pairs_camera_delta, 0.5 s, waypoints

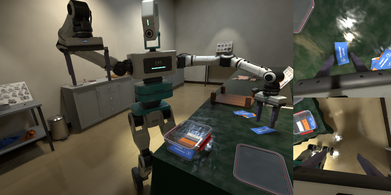R -229 -74 581, 8 95 30, -93 18 -33, 128. L 664 142 771, 7 95 30, -18 -28 94, 68. Base. Camera 464, -8 -95 -30

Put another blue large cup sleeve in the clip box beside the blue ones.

L: position x=+4 y=+39 z=+11 rotation rx=+0.0 ry=-0.5 rz=-0.2 | base forward=+0 left=+0 turn_left=+0.0
